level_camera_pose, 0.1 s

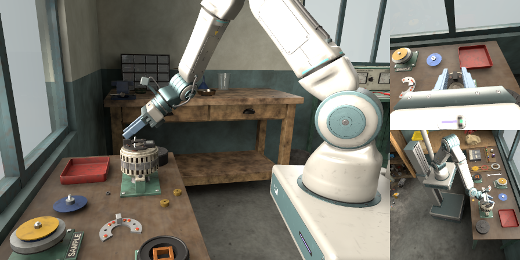R -203 240 812, -76 63 -15, -20 0 98, 32. Base. Camera 412, 1 27 96, 100 -2 0
R449560453424563485480500598032 B500500500

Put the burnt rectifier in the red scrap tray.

R449564453
